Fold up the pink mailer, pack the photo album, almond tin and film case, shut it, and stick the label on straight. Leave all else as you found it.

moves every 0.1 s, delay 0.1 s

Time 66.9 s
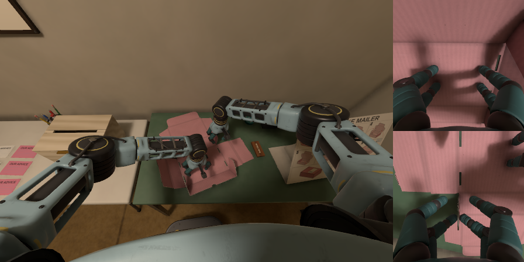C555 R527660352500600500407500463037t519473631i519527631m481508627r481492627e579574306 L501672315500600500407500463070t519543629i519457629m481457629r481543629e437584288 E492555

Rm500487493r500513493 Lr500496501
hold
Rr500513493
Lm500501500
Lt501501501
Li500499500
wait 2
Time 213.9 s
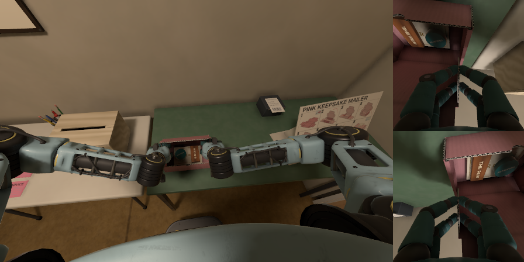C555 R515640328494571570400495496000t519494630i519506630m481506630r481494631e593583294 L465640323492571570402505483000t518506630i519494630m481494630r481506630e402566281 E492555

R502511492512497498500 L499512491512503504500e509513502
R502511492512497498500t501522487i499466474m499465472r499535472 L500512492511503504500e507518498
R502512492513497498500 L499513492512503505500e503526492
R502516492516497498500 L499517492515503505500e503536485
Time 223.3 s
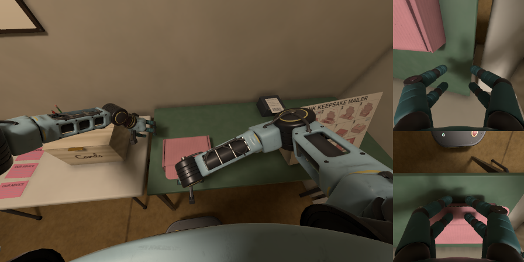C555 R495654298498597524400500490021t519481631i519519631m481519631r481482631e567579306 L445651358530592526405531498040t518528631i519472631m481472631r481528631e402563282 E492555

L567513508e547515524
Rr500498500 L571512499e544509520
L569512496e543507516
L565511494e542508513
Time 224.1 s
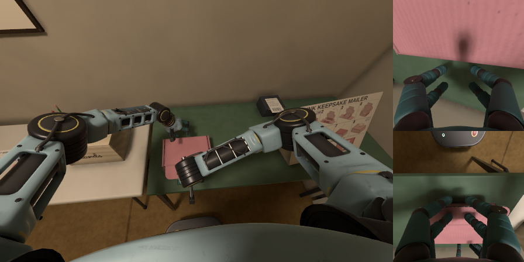C555 R495654298498597524400500490021t519481631i519519631m481519631r481481631e566579306 L484658358532592523406533497040t518528631i519472631m481472631r481528631e428569292 E492555

hold
hold
hold
R500512500502500500500
R500523500504500500500
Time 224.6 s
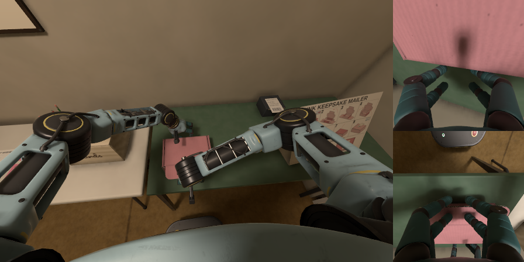C555 R495654298498597524400500490021t519481631i519519631m481519631r481480631e566579306 L486659357532592523406533497040t518528631i519472631m481472631r481528631e428569293 E492555

R500529498506500501500
R501526496506500501500r500500501
R501525494506500501500m500501501
R501523494505500500500r500501501 L500500500
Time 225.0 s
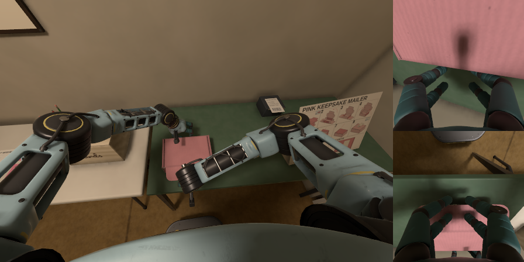C555 R495662298497595531400500490021t519481631i519519631m481519630r481480631e564584304 L486659358532592523406533498040t518528631i519472631m481472631r481528631e428569293 E492555

R501521495
R501516497
R500500503
R499482508r500499500
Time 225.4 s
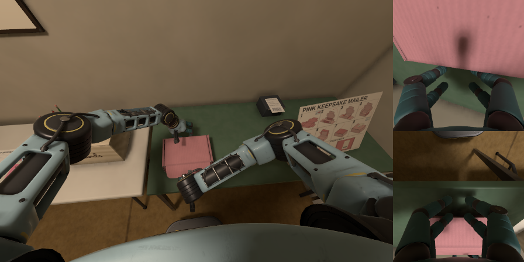C555 R495668297497594534400501490021t519481631i519519631m481519631r481481631e563587302 L486659358532592523406533498040t518528631i519472631m481472631r481528631e429569293 E492555

R499470514m500501501e506482510
R498467519e507478512
R498470525499500500500
R497475529496500500500
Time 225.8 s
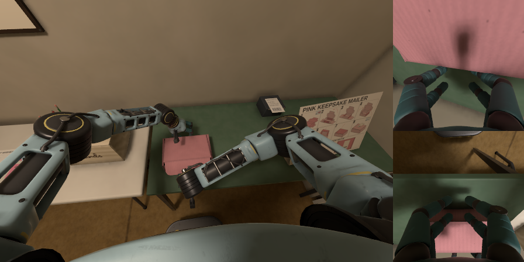C555 R495659301497594534400500490021t519481631i519519631m481519631r481481631e565581305 L486659358532592523406533498040t518528631i519472631m481472631r481528631e429569292 E492555

R497484533493500499500 Lt501500501
R497490533491500499500
R498495524 Li500499501
Rm500501500
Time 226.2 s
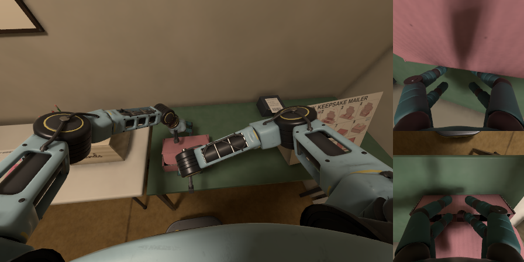C555 R494654311498597526401500490021t519481631i519519631m481519632r481481631e567577307 L486659358532592523406533498040t519529632i519472631m481472631r481528631e429569292 E492555

R500498504499500500500
R500499501m500501499
Lt500500499
hold
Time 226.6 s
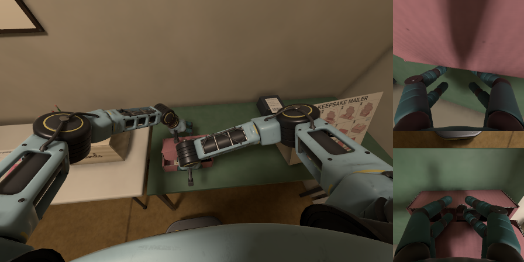C555 R494654313498597524401500490021t519481631i519519631m481519631r481481631e567576307 L486659358532592523406533498041t519528631i519472632m481472631r481528631e428569292 E492555

Lt499500499
R500501502499499500500
R501503504498499500500 Li500500499
R501510504497499500500
R501517502497499500500
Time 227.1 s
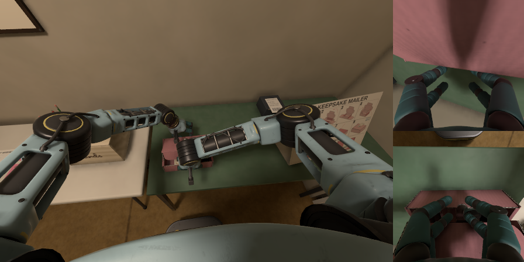C555 R494655314498597522401500489021t519481631i519519631m481520631r481481631e567577307 L486659358532592523406533498040t518528631i519472631m481472631r481528631e429569292 E492555

R500522499496499500500m500501501
R500522499496500500500 L499497498
R500515499m500500501 L494485501
R500507499498500500500 L489471503500499500500t501499501
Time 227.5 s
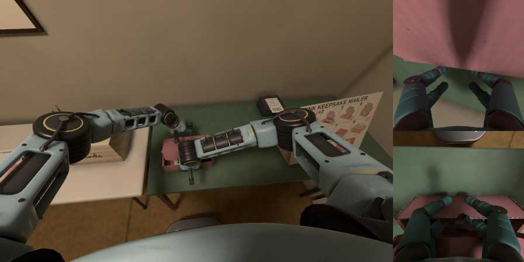C555 R494662314498598518401500489021t519481631i519519631m481521631r481481631e566580306 L486658358532592523406533497040t518528631i519472631m481472631r481528631e428568292 E492555

Rm500499500 L485462501
Rm500499500 L485462494500499500500t501500500e475472498
Rm500499500 L488469480e472470495
Rm500498500 L491476466e471471493
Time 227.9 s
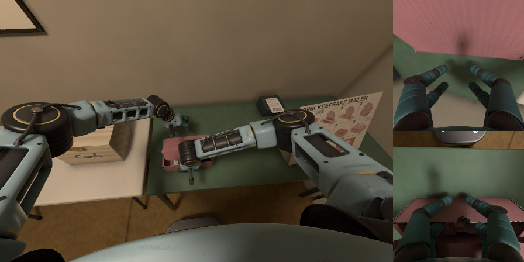C555 R494663314498598517401500488021t519481631i519519631m481520632r481480631e566580306 L481645357531592524406533496040t519528631i519472631m481472631r481528631e419559292 E492555

R501500499m500498499r500501499 L494481457e472473491
L496485455t499500500e475476490
L498496462e484486493
L500507473e494497497
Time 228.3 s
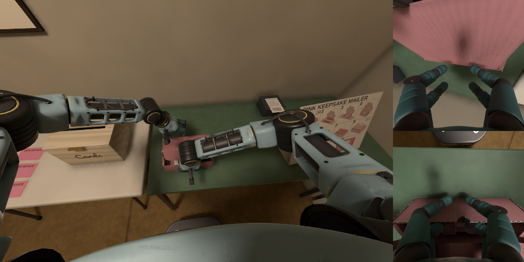C555 R494663314498598517401500488021t519481631i519519631m481519631r481481630e566580306 L479640343531592524406533496040t519528631i519472631m481472631r481528631e411550289 E492555

L501516482499500500500
L502516488
Rr500500501 L502514490
Lt501502501
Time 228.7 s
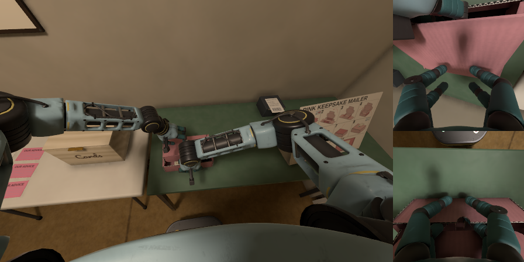C555 R494663314498598517401500488021t519481631i519519631m481518631r481481630e566580306 L480645339531592524406533496039t518527630i519472631m481472631r481528631e411551289 E492555

Lt502502501
Rm500501500
R500499500
hold
R500498500m500501501 Lt502503501
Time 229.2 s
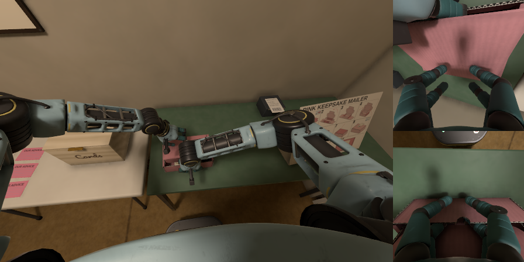C555 R494663314498598517401500488021t519481631i519519631m481518631r481481631e566580306 L480645339531592524406533497039t518527631i519472631m481472631r481528631e411551289 E492555

R500492499
R500484497
R500477495502501500500
R501473492504501500500e504488505 Lt501504501
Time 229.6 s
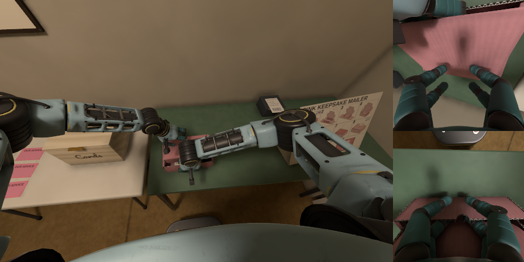C555 R494660313498598518401500488021t519481631i519519631m481519632r481481631e567579306 L480645339531592524406533497039t519527631i519472631m481472631r481528631e411551289 E492555

R502473483505500501500e504488505 L501505497
R505475471505500501500 L501506497
R516478463504500500500m500500499r500500499 L500509496
R528481461 L500511495
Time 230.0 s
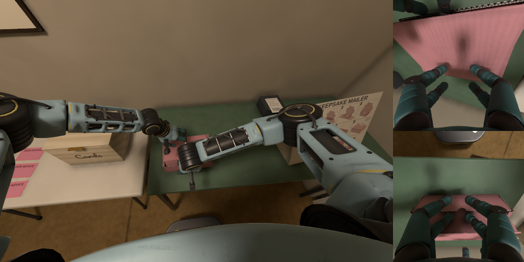C555 R496651305497597523401500488021t519481631i519519631m481519632r481481631e569575307 L480646338531592523406533496040t519528631i519472631m481472631r481528631e411552289 E492555

R527487471 L500512495
L501511496
L501510496t500504500
L500510497
